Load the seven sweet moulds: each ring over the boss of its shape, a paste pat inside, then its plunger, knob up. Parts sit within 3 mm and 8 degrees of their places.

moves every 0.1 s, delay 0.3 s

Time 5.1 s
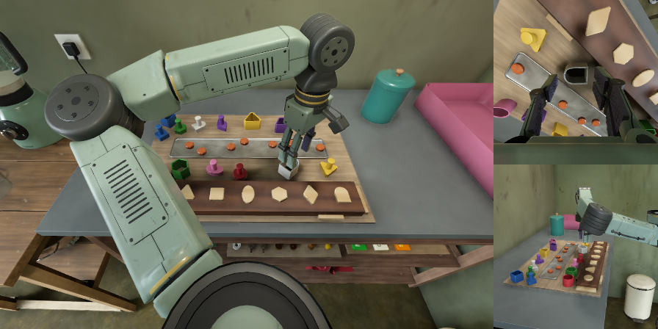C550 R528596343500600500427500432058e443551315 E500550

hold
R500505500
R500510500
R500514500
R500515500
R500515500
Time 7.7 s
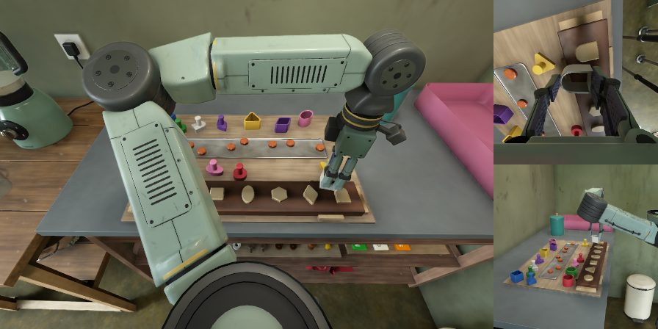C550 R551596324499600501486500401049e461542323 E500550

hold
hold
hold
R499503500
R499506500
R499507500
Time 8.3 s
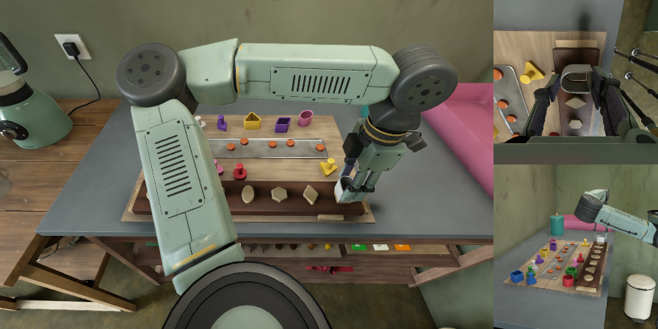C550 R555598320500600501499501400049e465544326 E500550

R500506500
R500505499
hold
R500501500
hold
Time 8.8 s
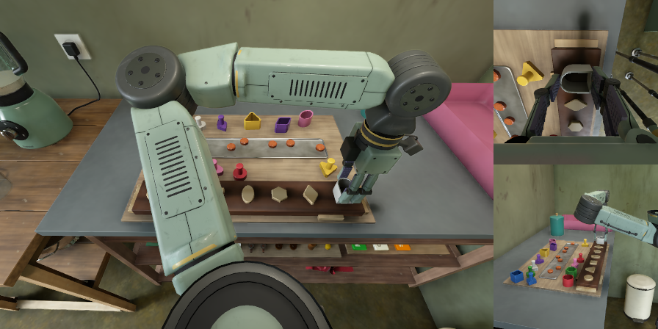C550 R555601320500600501499501400049e465545327 E500550

hold
R500500500500500500509
hold
hold
hold
R500496500
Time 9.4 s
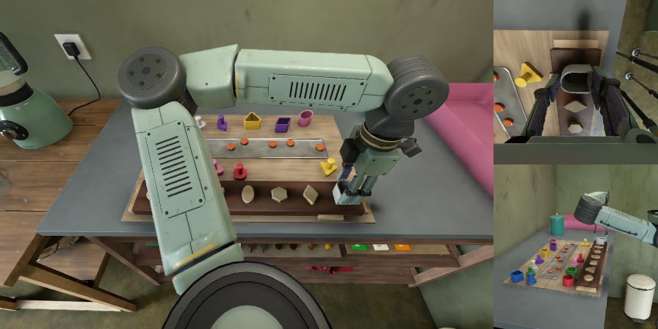C550 R555601320500600501499501400050e465545327 E500550

R500489500
R499483504
R496480509
R492484520499500500489
R487493532
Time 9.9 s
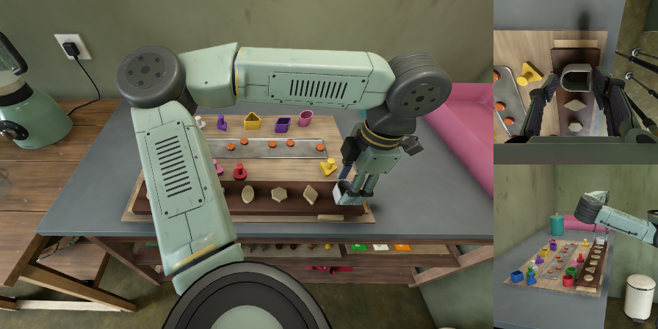C550 R555598320500600501499501400059e465544326 E500550

R483502543
R480505548
R479505552
R478504552
R479505552
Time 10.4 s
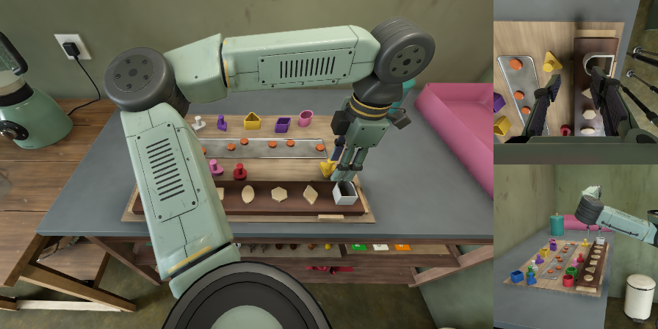C550 R549594335500600499499499400048e459547325 E500550

R478505553
R479505553
R479504553
R480505551
R481505548
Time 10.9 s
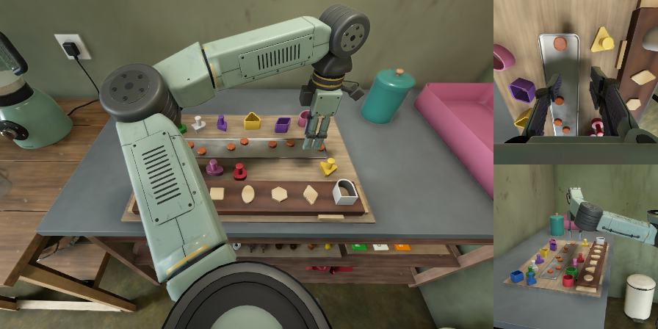C550 R539596359500600499499499400047e457551325 E500550

R485506538
R489508527
R495507515
R499504506
hold
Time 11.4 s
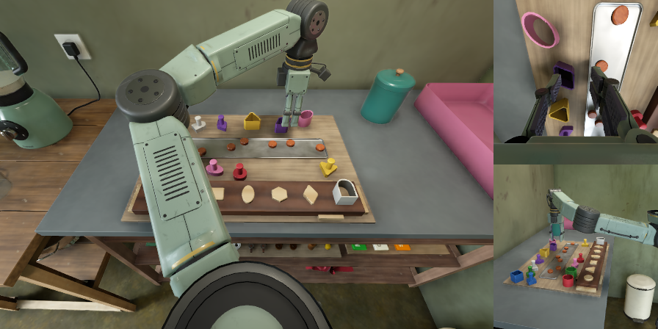C550 R528599385500600499499499400048e461555328 E500550

R500500500501499500500
hold
hold
R501505500
R501510500
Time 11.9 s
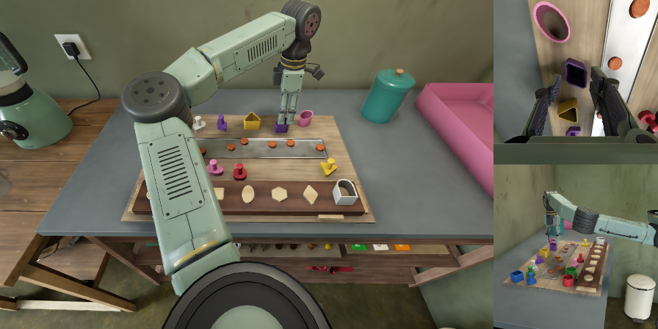C550 R527600388500600500500500400048e461555328 E500550

R500514499
R500512499
R500509500
R500506501500500500489
hold
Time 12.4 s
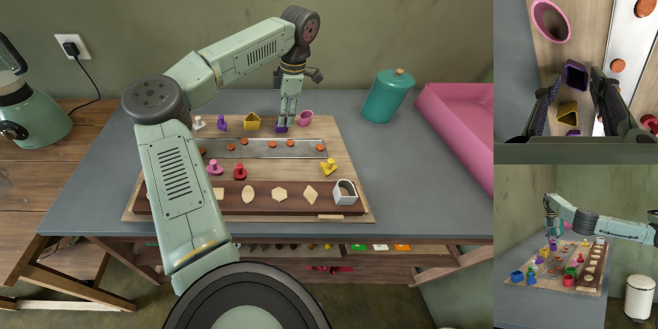C550 R528604387500600500500500400047e460557328 E500550

R500501500
hold
R500499500500500500497
R500492498
R501484495500498500500
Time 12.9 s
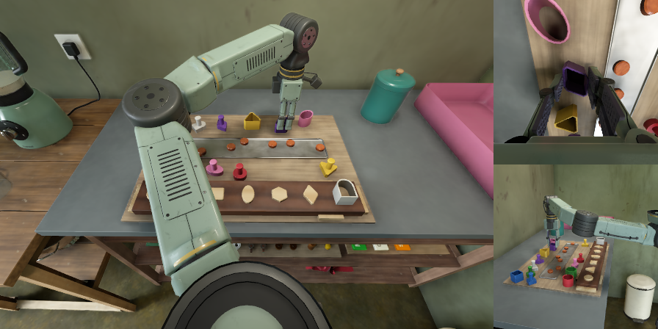C550 R528607388500600500500500400038e460558329 E500550

R502479485500494500500
R504479473500489500500
R505485459500483500500
R506492449500479500500
R507497445499477500500
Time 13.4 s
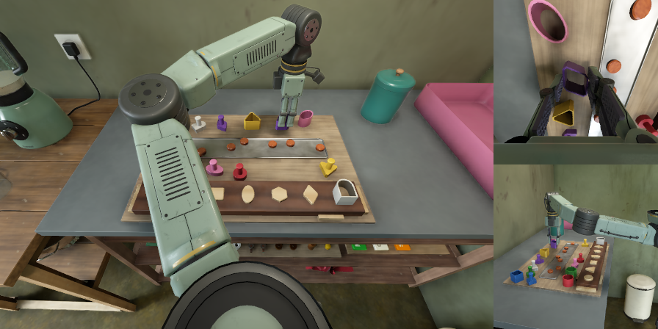C550 R528600383500600500506500400038e458554326 E500550

R508498444499476500500
R508498444499476500500
R508499443499476500500e490488488
R508498442499476500500
R508498444499477500500
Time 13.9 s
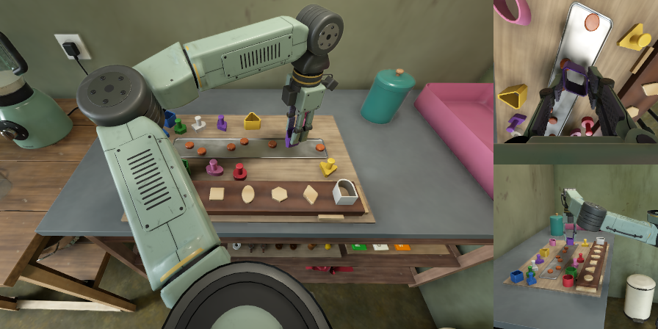C550 R532597357500600501543501410038e449547319 E500550

R508499447499478500500e497498497
R507500451499479500500e498502500
R505504464499484499500
R503505478499491500500
R502504489499496500500
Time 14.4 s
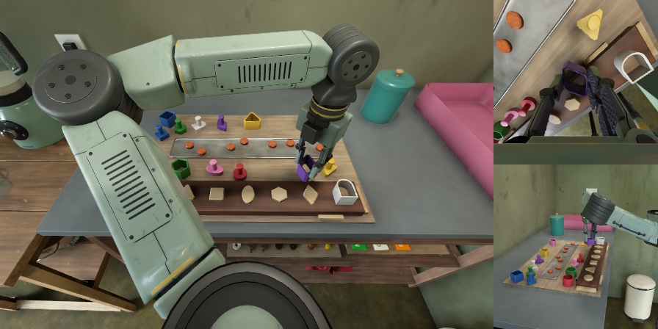C550 R535596329499600501575501434038e447543315 E500550

hold
hold
R500500500499500499500
hold
hold
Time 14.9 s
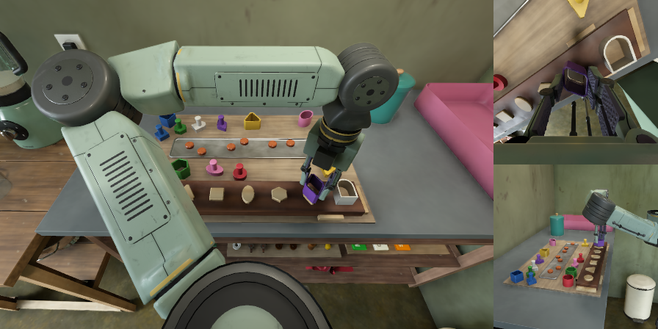C550 R537598320499600501583501444038e447541314 E500550

R500502500
R500505500
R500507500
R500507500
R500505500
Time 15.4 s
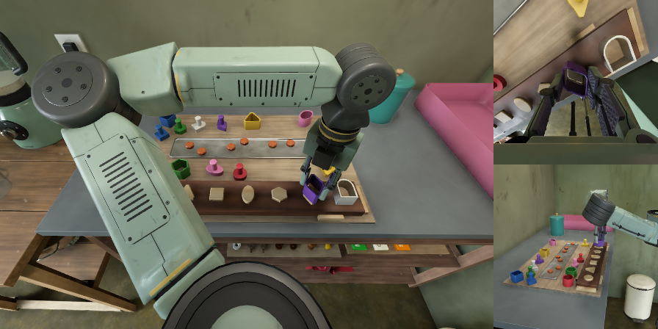C550 R537598320500600500583500444038e446542314 E500550

R500503500
R500502500
hold
hold
R500500500500499500509
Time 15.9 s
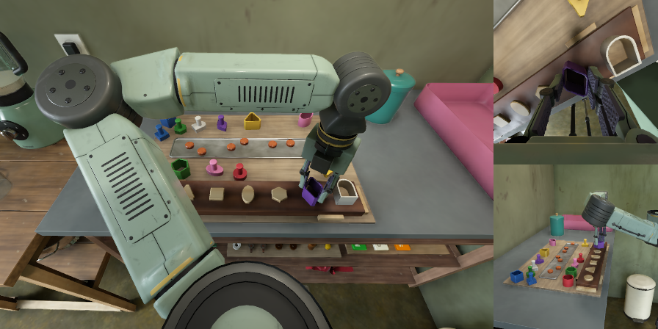C550 R537601320500600500583500444038e446543315 E500550

hold
hold
hold
R500496500
R500489500
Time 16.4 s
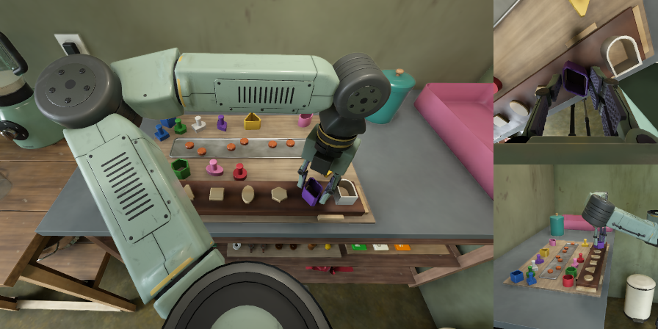C550 R537601320500600500583500445047e446543315 E500550

R501482504500501500500
R502480510
R504484523500501500500
R505494537500502501500
R507502548500503500500
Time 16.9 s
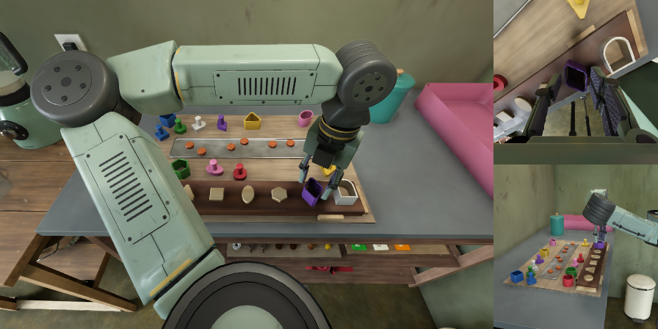C550 R537595322500600500583500444047e447541314 E500550

R508505555500504500500
R509505559501504500500
R509505559501504500500
R509505560501504500500
R509505560501504500500
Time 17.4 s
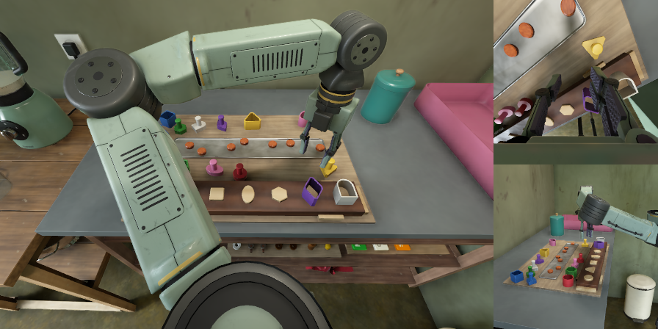C550 R541594346500600499580500439047e455544321 E500550

R509505559501503500500
R509505559502503500500
R509506558502504500500
R508506554502504500500
R506506544
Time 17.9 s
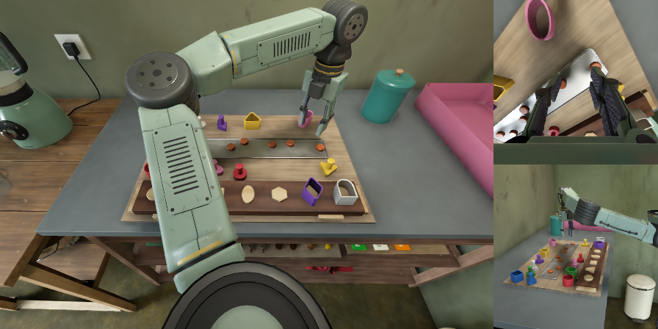C550 R545597377500600499576499435047e470549330 E500550

R505508531501502500500
R503507517
R501504507
hold
hold
